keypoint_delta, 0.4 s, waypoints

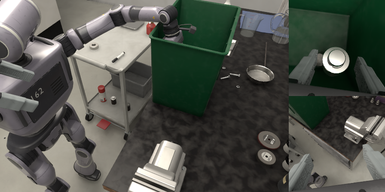R -268 358 362, 65 69 30, 40 2 -92, 94. L 155 609 814, 28 95 -16, -47 -1 -88, 70. Camera 870, 0 72 69, 100 0 0

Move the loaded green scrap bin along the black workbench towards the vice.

R499500499500500500500500500 L499499500499502501499501501
